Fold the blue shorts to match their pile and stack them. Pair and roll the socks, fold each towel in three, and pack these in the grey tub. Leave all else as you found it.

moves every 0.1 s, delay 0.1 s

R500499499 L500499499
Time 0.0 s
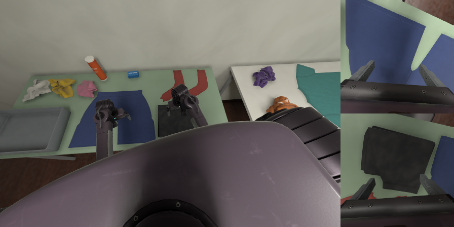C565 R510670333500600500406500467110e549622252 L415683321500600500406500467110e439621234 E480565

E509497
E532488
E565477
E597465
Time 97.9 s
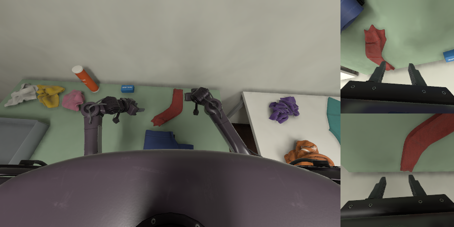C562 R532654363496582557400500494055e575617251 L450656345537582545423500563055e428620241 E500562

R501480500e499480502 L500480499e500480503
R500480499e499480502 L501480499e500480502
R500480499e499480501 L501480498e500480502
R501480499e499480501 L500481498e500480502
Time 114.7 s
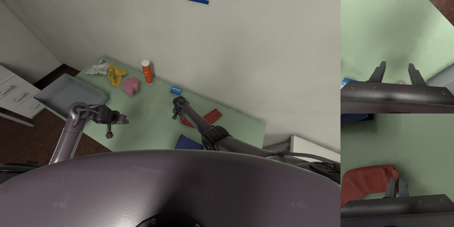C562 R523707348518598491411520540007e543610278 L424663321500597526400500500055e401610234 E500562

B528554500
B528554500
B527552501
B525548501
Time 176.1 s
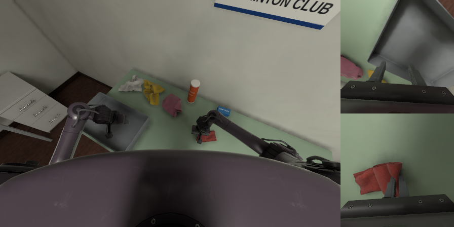C562 R550702312503600500401503516007e597605259 L424663321500597526400500500055e400610234 E500562

R507490500502498516500
R510492499502498516500
R512492499503498516500
R513493499503498516500
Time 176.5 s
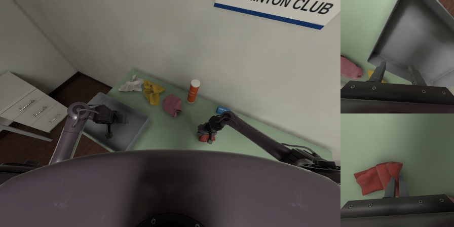C562 R554698312479598503403478513007e607599252 L424663321500597526400500500055e401610234 E500562

R514494499502497517500
R515496500502497517500
R514498500502498516500
R514500499501498515500
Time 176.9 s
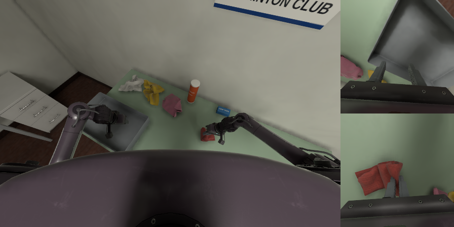C562 R561696312455589505411455508007e612595249 L424663321500597526400500500055e400610234 E500562

R514501499501497515500
R515503499501497515500
R515506498501498515500
R515508498501498515500
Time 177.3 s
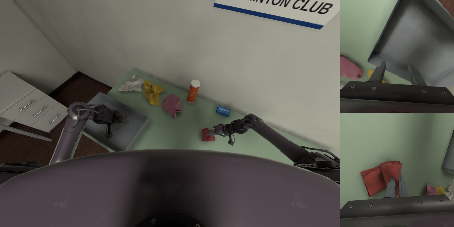C562 R567698312436577504423436504007e610596252 L424663321500597526400500500055e400610234 E500562

R514509497500497514500e482505537
R510508498500498511500e479503541
R510504501501499507500e479503536
R506501500e486502522
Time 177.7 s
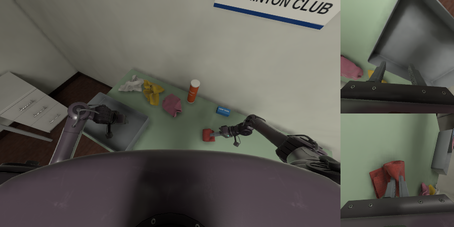C562 R572702311424565502435424502007e602598267 L424663321500597526400500500055e400610234 E500562

Re495501509
R500499497
hold
hold
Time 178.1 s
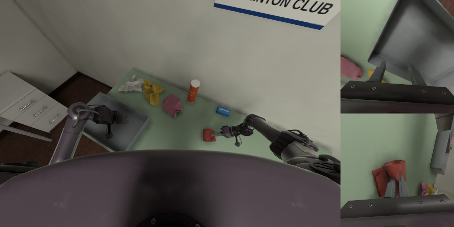C562 R573702312424564502436424501007e601598269 L424663321500597526400500500055e400610234 E500562

hold
hold
hold
hold
hold
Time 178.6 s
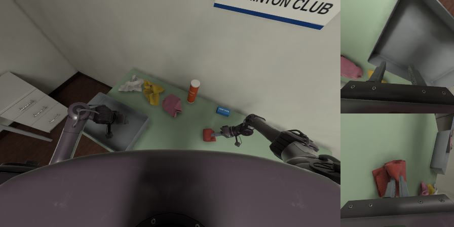C562 R573702312424565502435424501007e601598269 L424663321500597526400500500055e400610234 E500562

hold
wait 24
R502500499
R504501498500501499500
R505502498500502497500
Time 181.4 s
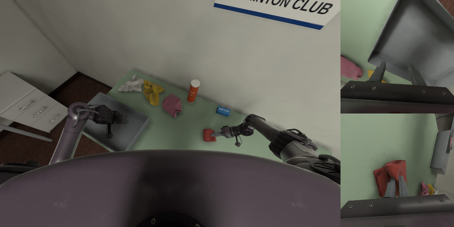C562 R574702312424565503435424502007e601598269 L424663321500597526400500500055e400610234 E500562

R507503497499502497500
R507502497499501498500
R505501499500501498500
hold
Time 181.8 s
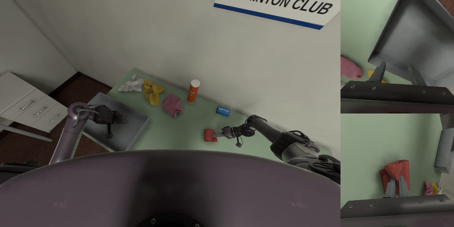C562 R577704311427568504432427504007e601598267 L424663321500597526400500500055e400610234 E500562

hold
R499499498
hold
hold
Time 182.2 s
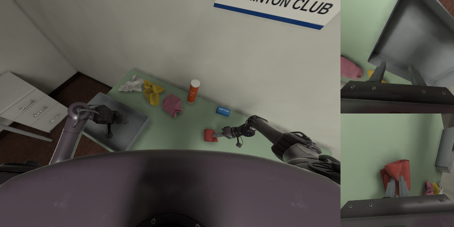C562 R577704311427568504432427504007e602598267 L424663321500597526400500500055e400610234 E500562

R502497497500500498523
R506493497500500495500
R509489498500500490500
R511487498500500487500
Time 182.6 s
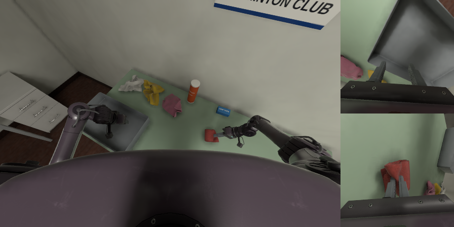C562 R580702310433574503426433504016e608596259 L424663321500597526400500500055e400610234 E500562

R509486499500500485500
R504486500499500485500
R501486500499500484500
R500487499500500485500
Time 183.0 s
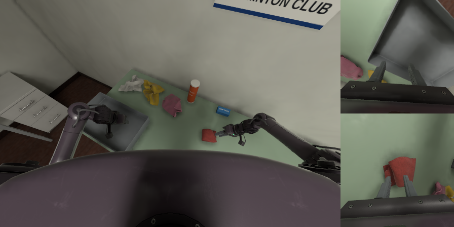C562 R583696311452588502412452505030e616589250 L424663321500597526400500500055e400610234 E500562

R499489499500500486500
R497491499499500486500
R494492500499501486500
R490492499499501486500
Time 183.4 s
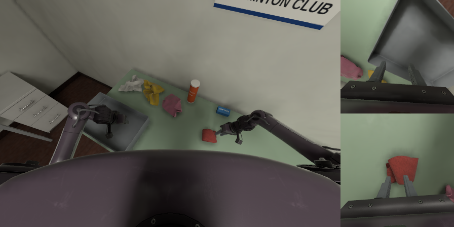C562 R582692311472596502404472506030e618586249 L424663321500597526400500500055e400610234 E500562

R485493499499501486500
R482494500499501487500
R480494500499501487500
R479495500499501487500
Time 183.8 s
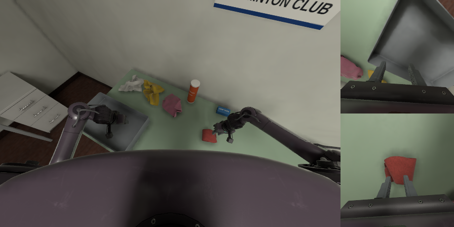C562 R574689311492600501401492508030e615589252 L424663321500597526400500500055e400610234 E500562

R481497500499501490500
R486498500500501494500
R493499500500500497500
hold
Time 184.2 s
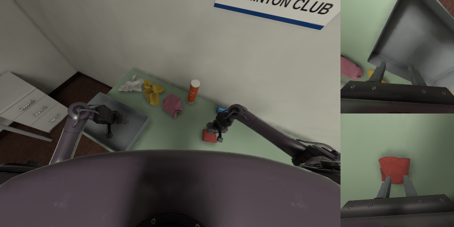C562 R568688311503600500400503509030e611594256 L424663321500597526400500500055e401610234 E500562

hold
hold
hold
R500499499 B501502497
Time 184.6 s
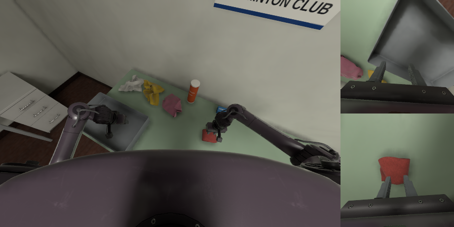C562 R568688311503600500400503509030e610594256 L424663321500597526400500500055e400610234 E500562

B502509486
B504518471
B507527457
B509534446
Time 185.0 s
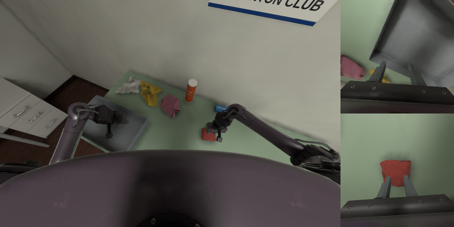C562 R568688312503600500400503509030e609594257 L423663321500597526400500500055e399610235 E500562

B511540437
B512543432
B513544429
B513542431
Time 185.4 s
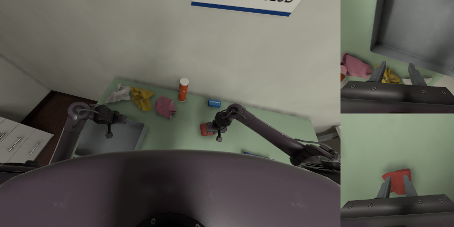C562 R569688312503600500400503509030e611594256 L424663321500597526400500500055e401610235 E500562

B512540435
B510535443
B508529452
B505521465
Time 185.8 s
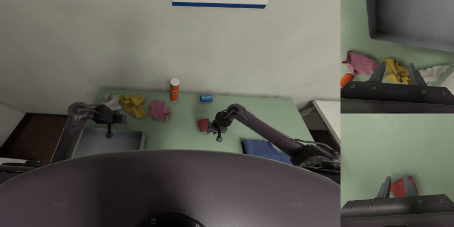C562 R569688311503600500400503509030e611594256 L424663321500597526400500500055e401610234 E500562

B503512480
hold
hold
hold
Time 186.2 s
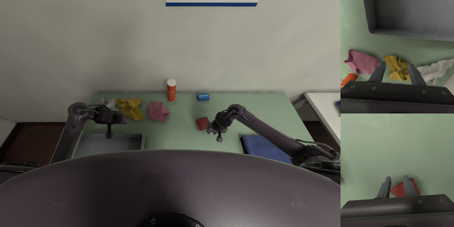C562 R569688311503600500400503509030e611594255 L424663321500597526400500500055e401610234 E500562

hold
hold
hold
R496498500501499500520 L506503506500500500495e497499512
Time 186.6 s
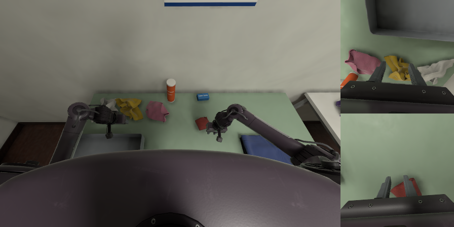C562 R568688311503600500400503509030e610594256 L424663321500597526400500500055e401610234 E500562

R493498501502498500500 L515505514499500500500e495497523
R490498501502496500500 L522508522e494495534
R488497502503495501500 L527510527499500500500e495493541
R486496503503495501500 L528511528498500500500e501494543
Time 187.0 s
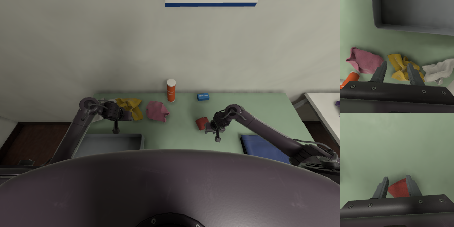C562 R564687312502600503400502504050e610595256 L433667330500597524400500500050e398608247 E500562

R486496502503495501500 L528511528e512499539
R486496502504495501500 L528511527499500500500
R486496501504495501500 L529511527499500500500
R486496502503495501500 L529510528499500499500e530505529
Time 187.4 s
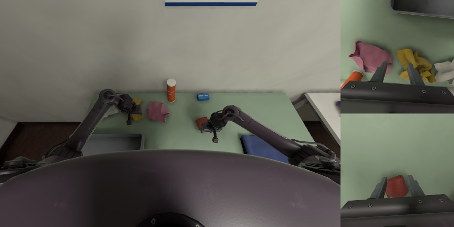C562 R558686314501600509400501496050e609595256 L445673343500598522400500500050e406609262 E500562

R486496502503495501500 L529511528499500499500e530503528
R486496503504495500500 L528511528499500500500
R486496503503495500500 L528510529499500500500
R486496502503495501500 L528510529499500500500
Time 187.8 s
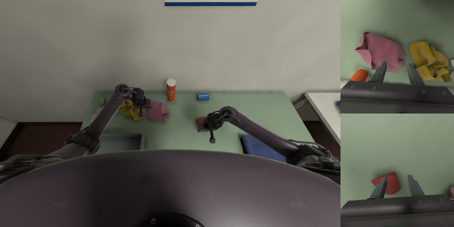C562 R552684315499599513401501488050e608597257 L458678356500598519400500500050e419609275 E500562

R486496502503496501500 L526510527499500500500
R489497501503497501500 L521508521
R492497501502497500500 L515505514
L507502506
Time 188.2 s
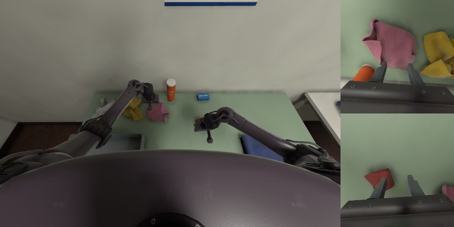C562 R547683316497599517402500483050e607597256 L467682366500598517400500500050e428605284 E500562

R498499499
hold
hold
hold
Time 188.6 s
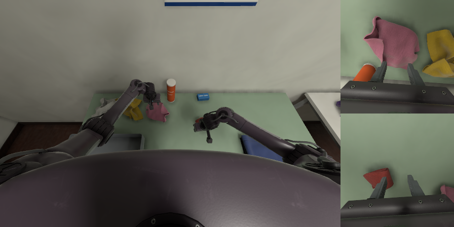C562 R547683316497599517402500482050e607597257 L468682366500598518400500500050e429605285 E500562

hold
R500499499
R500499499
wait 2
L501499495501504501486
L503499492502508502500
R500499499 L504499490504512503500
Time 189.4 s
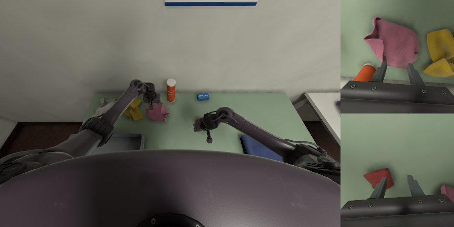C562 R547683316497599517402500482050e607597257 L469682365500598519400499504050e427605284 E500562

L505498489505515503500
L506499487505515504500
L506499487505515504500
L506499488505516504500
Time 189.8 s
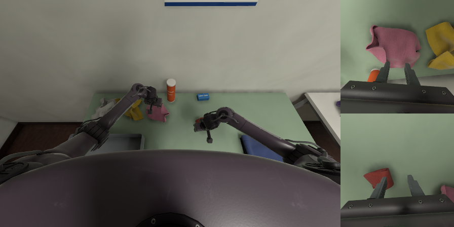C562 R547683316497599517402500482050e607597257 L471682361499597526403492525036e421606280 E500562

L506499489505515504500
L506499490505515505500
L506499490505515505500
L506499491505514505500
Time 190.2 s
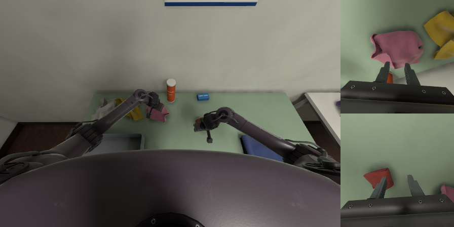C562 R547683316497599517402500482050e607597257 L474682356499594533413483546036e416605279 E500562

L505499491504514505500
L506499493504514505500
L506499495504514505500
L506499495503514506500
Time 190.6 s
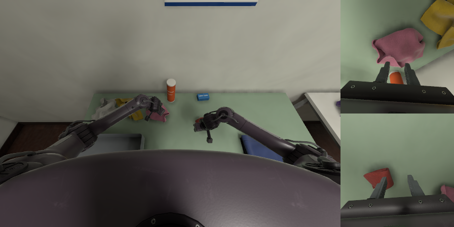C562 R547683316497599517402500482050e607597257 L477682353500592540426473562036e412603280 E500562

L505500496503514506500
L505500497503513506500e500491510
L505502497503513507500
L506503497503513507500
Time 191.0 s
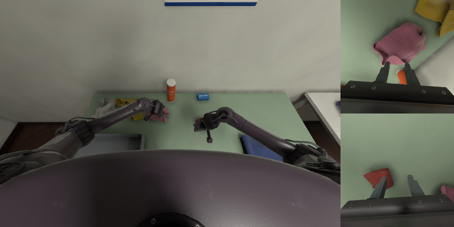C562 R547683316497599517402500483050e607597257 L480682352500590544444464574036e412600283 E500562

L506505497504514507500
L505506497504514507500
L505506498504514507500
L505507498504514508500
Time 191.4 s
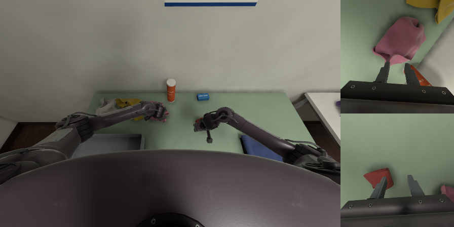C562 R547683316497599517402500483050e607597257 L482685351500587549465454582036e412597287 E500562

L505508498504513508500
L506509498505513508500
L506509498505514508500
L504507499504511507500
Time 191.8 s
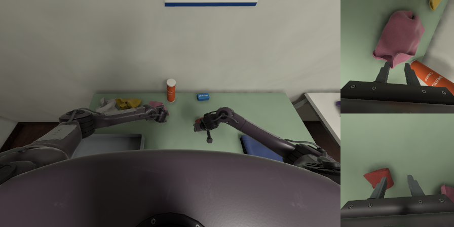C562 R547683316497599517402500483050e607597257 L485689351500584554489446583036e416595290 E500562

L501504499502507505500
L500502498501504502500
hold
L499499499
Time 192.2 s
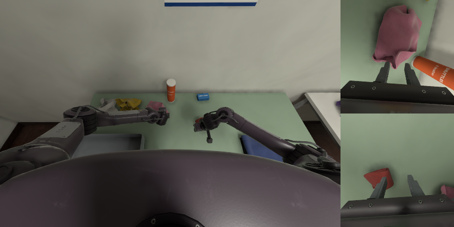C562 R547683316497599517402500482050e607597257 L486691350500582557500443582036e417594292 E500562

hold
hold
hold
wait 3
L499504502
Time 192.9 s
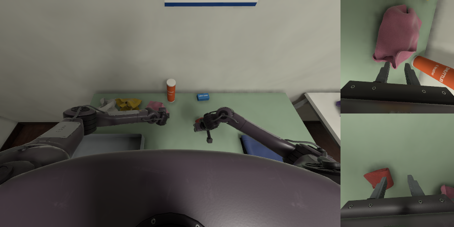C562 R547683316497599517402500483050e607597257 L486691351500582557500443582036e417594292 E500562

L498508505
L498512507
L499514509
L499515510
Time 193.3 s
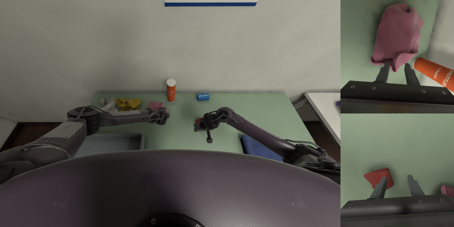C562 R547683316497599517402500483050e607597257 L485696354500582557500443582036e421596292 E500562

L498515510501499500500
L498512507
L499507504
L499503502
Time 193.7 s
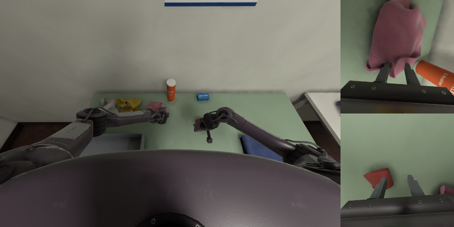C562 R547683316497599517402500482050e607597257 L485702358500582557500443582036e425598292 E500562

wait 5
L499499499500500500464
hold
hold
hold
hold
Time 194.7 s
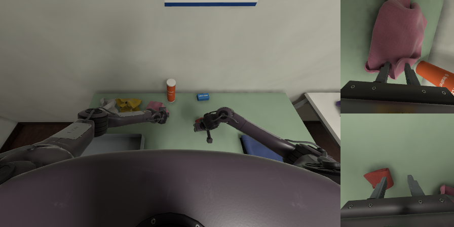C562 R547683316497599517402500483050e607597257 L485702358500582557500443582035e426598292 E500562

hold
hold
hold
hold
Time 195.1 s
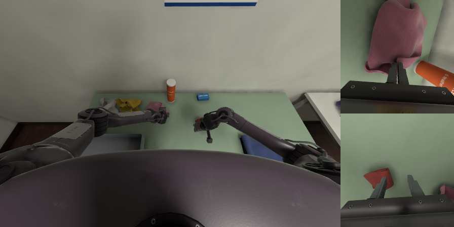C562 R547683316497599517402500482050e607597257 L485702358500582557500443582003e426598292 E500562

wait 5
L500493499
L500487499
L500481499500501500500e492491506
L501477497
